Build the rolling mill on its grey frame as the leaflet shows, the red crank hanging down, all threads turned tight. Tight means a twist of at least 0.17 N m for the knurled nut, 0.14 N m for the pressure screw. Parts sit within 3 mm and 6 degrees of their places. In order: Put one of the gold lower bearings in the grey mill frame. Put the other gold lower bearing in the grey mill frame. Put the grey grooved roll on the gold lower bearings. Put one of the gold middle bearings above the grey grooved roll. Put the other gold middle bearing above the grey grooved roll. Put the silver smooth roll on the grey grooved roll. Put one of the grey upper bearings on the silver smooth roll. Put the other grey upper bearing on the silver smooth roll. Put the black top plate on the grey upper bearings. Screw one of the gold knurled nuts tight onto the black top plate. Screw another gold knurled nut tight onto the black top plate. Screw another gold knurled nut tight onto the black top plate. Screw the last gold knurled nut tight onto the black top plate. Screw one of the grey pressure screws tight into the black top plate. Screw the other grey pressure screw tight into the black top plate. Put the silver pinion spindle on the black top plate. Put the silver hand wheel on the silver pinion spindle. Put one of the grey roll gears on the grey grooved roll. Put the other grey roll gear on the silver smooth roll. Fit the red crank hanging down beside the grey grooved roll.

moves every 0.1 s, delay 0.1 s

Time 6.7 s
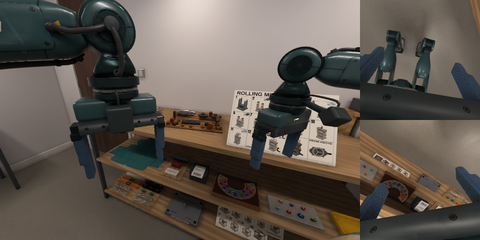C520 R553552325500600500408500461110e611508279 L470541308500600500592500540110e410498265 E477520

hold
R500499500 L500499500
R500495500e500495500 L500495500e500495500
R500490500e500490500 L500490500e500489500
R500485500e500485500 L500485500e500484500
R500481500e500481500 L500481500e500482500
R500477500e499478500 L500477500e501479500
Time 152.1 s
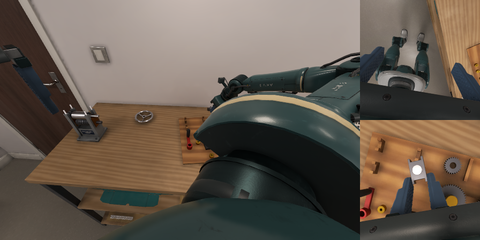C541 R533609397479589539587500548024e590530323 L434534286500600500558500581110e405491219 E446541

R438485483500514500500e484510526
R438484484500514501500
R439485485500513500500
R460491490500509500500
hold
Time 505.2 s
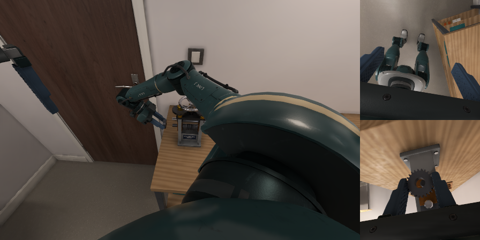C541 R478618378574567494508500600038e499547355 L434534286500600500558500581110e405491219 E446541

R507501500
R504499500
R501499500
hold
hold
hold
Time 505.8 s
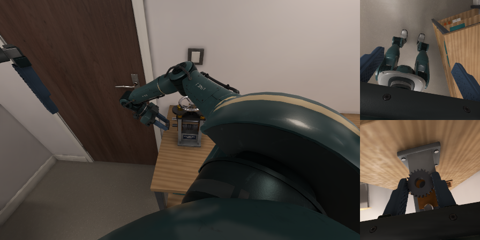C541 R481619378575566494508499600038e501546356 L434534286500600500558500581110e405491219 E446541

R501500501499499499500
R502500502499499498500
R503500502500500498500
R505499500
R506499499
R505500500
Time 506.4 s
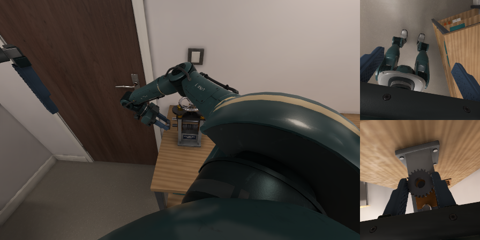C541 R483619379576564495507500600038e502547356 L434534286500600500558500581110e405491219 E446541

R504500500
R505500500
R505499500
R505499499
R505499499
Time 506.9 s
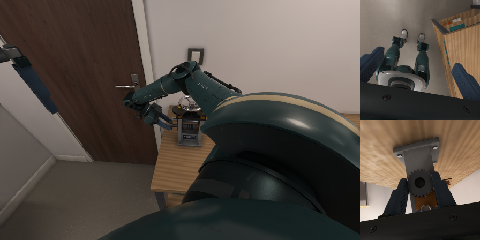C541 R485619379576565494507500600038e504546357 L434534286500600500558500581110e405491219 E446541

R506500500
R507499500
R506499500
R505499500
R505499500
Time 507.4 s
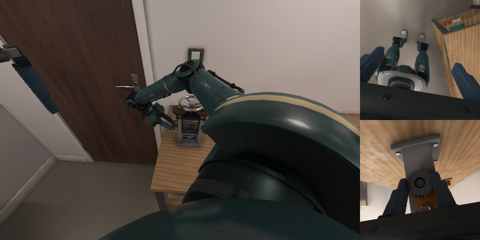C541 R488619378576565494507500600038e507545358 L434534286500600500558500581110e405491219 E446541

R505499500
R505499500
R505499500
R505499500
R506499500
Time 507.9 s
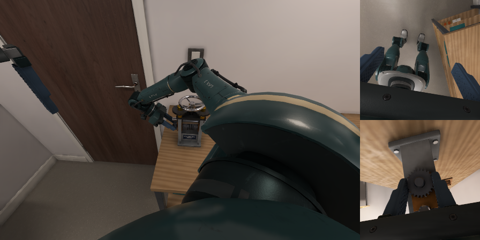C541 R491619378576565494507500600038e510545359 L434534286500600500558500581110e405491219 E446541

R506499500
R500500500500500500500
R500499500500500499500
hold
hold
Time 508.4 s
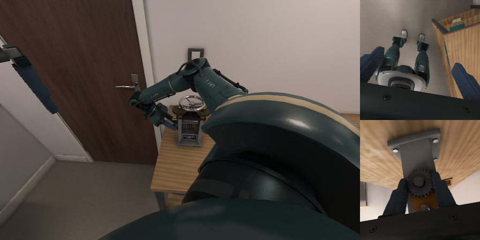C541 R491619378576565494507500600038e510545359 L434534286500600500558500581110e404491219 E446541

hold
hold
R500500500500500500510
R500499500500500499508
hold
hold
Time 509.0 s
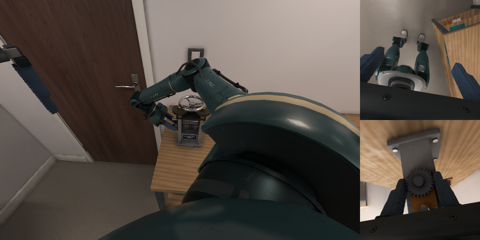C541 R491618378576564494508500600046e510545359 L434534286500600500558500581110e405491219 E446541

hold
R499499500
R496496500
R491492501
R487489501
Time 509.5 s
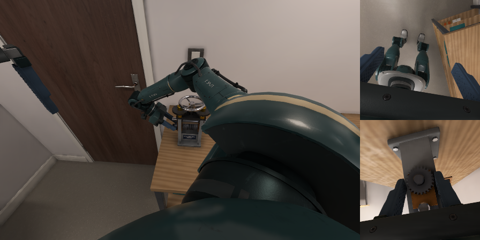C541 R489617378577564494507500600046e509544358 L434534286500600500558500581110e405491219 E446541

R484487501
R484487501
R487490501
R491493501
R496496500
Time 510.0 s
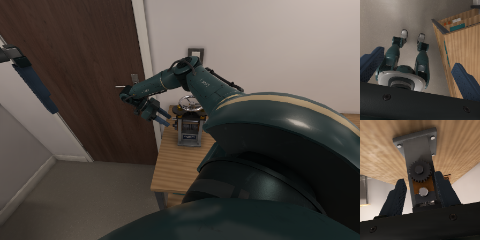C541 R482611379577564494508500600046e503543357 L434534286500600500558500581110e405491219 E446541

hold
R500500500
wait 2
R499495500500500503500
R499489500500500506500
R498478500501500511500
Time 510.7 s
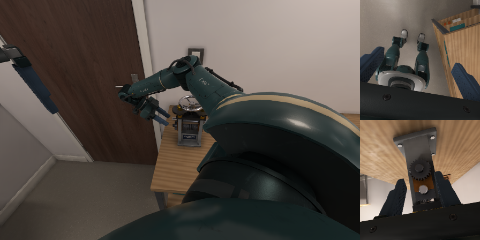C541 R482609379575566494507500600046e506541358 L434534286500600500558500581110e405491219 E446541

R497468500502500517500
R496458501502500521500
R495453501501500524500
R494453500501500524500
R495458500502500521500
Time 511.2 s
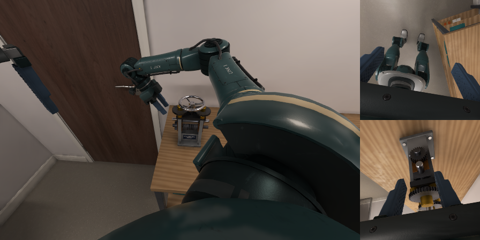C541 R479589379546589497507500600046e528529360 L434534286500600500558500581110e405491219 E446541

R496468501501500516500
R497478501500500511500
R499488500500500506500
hold
R500500500
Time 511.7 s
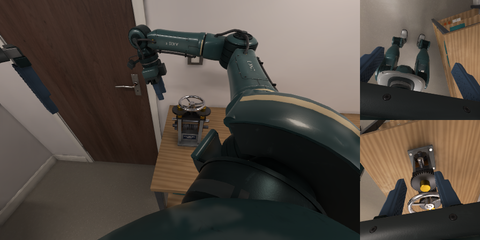C541 R478575379524597499507500600046e537528359 L434534286500600500558500581110e405491219 E446541

hold
hold
R500500500 B495497500
B484490500
B470482500
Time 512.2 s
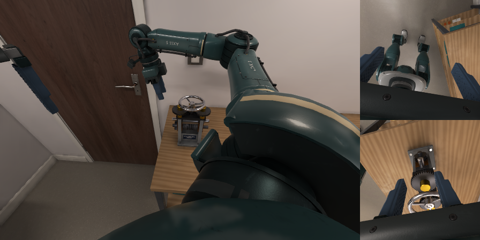C541 R478576379525597498507500600046e539528358 L434534286501600500558500581110e407491219 E446541

B460476499
B454472499
B455472499
B462477500
B473484500
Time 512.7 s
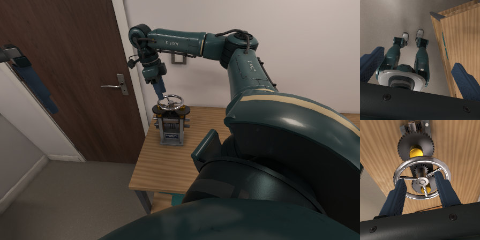C541 R478576379524597498507500600046e538528358 L434533286500600500558500581110e406491219 E446541

B487492500
hold
hold
hold
hold
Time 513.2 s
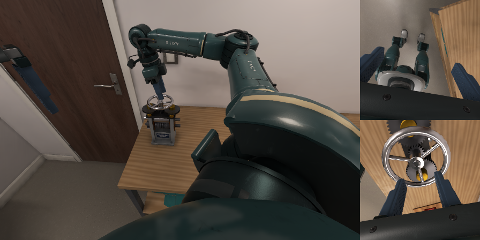C541 R478576379524597498507500600046e537528358 L434534286500600500558500581110e405491219 E446541

hold
hold
hold
R508500499501503499500
R518500498502507499500
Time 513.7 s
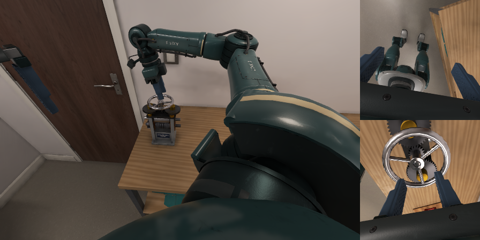C541 R478576379525597498508500600046e538528358 L434534286500600500558500581110e405491219 E446541

R531503497504512498500
R541508495506515497503
R548518495507518497500
R551527495508519497500
R550536495508519497500
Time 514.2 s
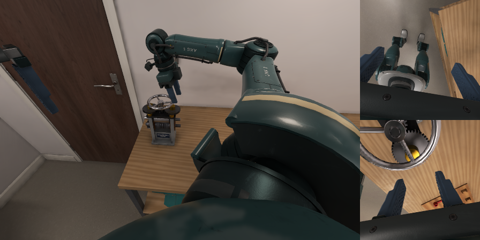C541 R499581377528596502533489594049e557535353 L434534286500600500558500581110e405491219 E446541

R547542495507518497500
R546546495507518497500
R546545496508517497500
R548541496508518498500e531513474
R550535495508518498503e530513472
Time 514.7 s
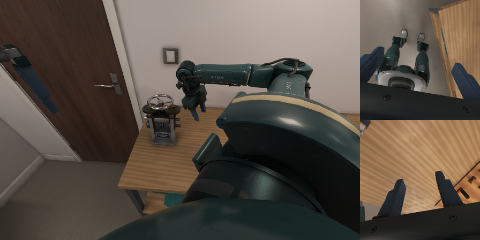C541 R525604374535594505561473574049e576543341 L434534286500600500558500581110e405491219 E446541

R554526495510520498500
R558517494511521498500
R562508494512522498500e532508455
R564502494513522498500e530509450
R565500494514523499500e525504450
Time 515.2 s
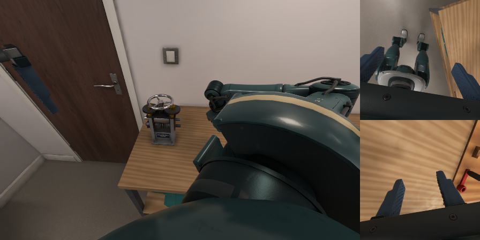C541 R556615371540591509583460538052e593549318 L434534286500600500558500581110e405491219 E446541

R565500494514523499500e520503451
R565499494514523498500e515504454
R565500493513523498503e511496461
R566500493514523498500e509477469
R565499493514522498500e506465480
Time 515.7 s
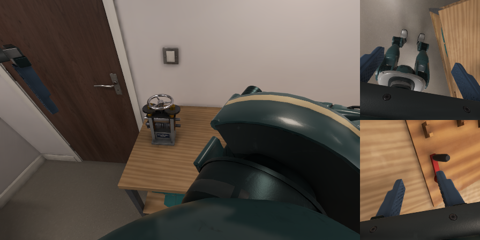C541 R591615368547587513588455488055e601545296 L434534286500600500558500581110e404491219 E446541

R565499493515522499500e502463487
R564500494516522500500e500466491
R565503494516521500500e498471498
R564506494516521500500e497477505
R562511495516520500500e496485513
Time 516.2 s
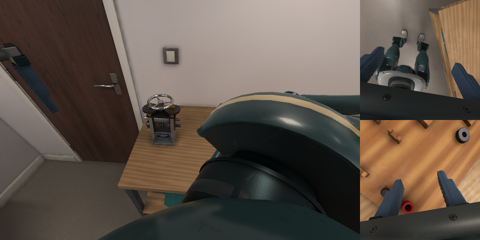C541 R627616364554583517573464442055e601528293 L434533286500600500558500581110e405491219 E446541

R562515495516520500500e497497513
R561519494517519501500e502520505
R559521494517518501500
R554521494515517501500
R546518495512514500500e500541503
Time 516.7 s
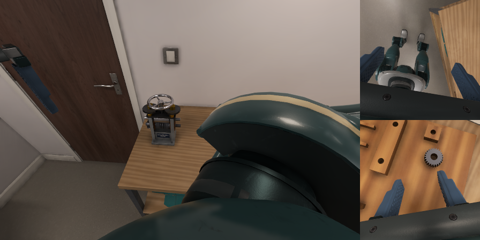C541 R661624361560578521546488412055e601539296 L434533286500600500558500581110e404491219 E446541

R532514497509510500500e498533502
R520510497506507500500
R508506499
hold
R499501501500500500500
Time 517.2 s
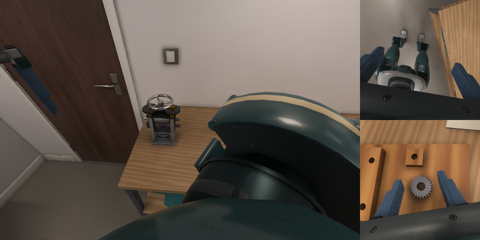C541 R674629359563575522533500406055e601549297 L434534286500600500558500581110e404491219 E446541

hold
hold
hold
R499500501
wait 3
R500502500
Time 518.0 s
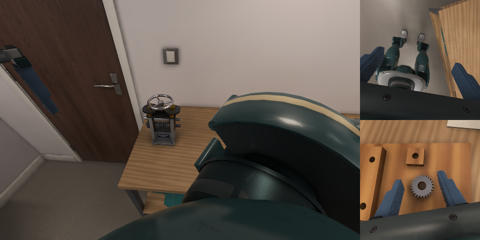C541 R674630360563575522533500406055e601549297 L434534286500600500558500581110e405491219 E446541

R500506500
R500510501
R500514501500500501500
R500515500
R500514500
